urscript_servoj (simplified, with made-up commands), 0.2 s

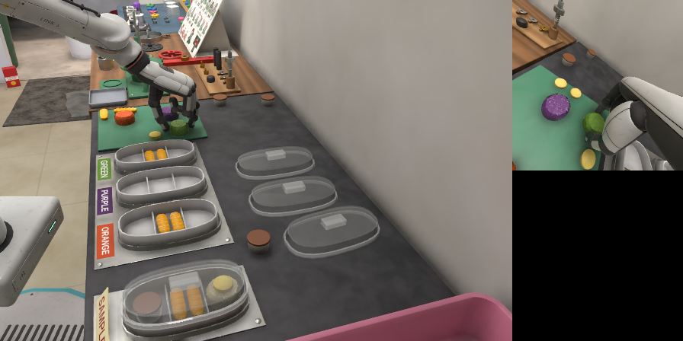R joints -49 1 119 -49 37 52, 463 379 31, 3 1 -100, 96 28 3, 28, tips 21 32 176, 21 102 178, 9 61 96, -14 58 86, -30 58 77. Torso joints 320. Base. Camera 666 -704 563, 1 84 -54, 100 -1 1
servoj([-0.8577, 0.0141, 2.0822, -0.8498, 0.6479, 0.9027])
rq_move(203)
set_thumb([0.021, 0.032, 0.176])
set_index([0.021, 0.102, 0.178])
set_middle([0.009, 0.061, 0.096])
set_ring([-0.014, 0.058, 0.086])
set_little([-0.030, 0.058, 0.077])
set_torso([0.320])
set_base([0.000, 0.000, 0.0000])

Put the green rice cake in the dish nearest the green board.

servoj([-0.8556, -0.0125, 2.0578, -0.8137, 0.6929, 0.8318])
rq_move(231)
set_thumb([0.021, 0.038, 0.175])
set_index([0.022, 0.096, 0.177])
set_middle([0.009, 0.062, 0.093])
set_ring([-0.014, 0.058, 0.083])
set_little([-0.030, 0.058, 0.075])
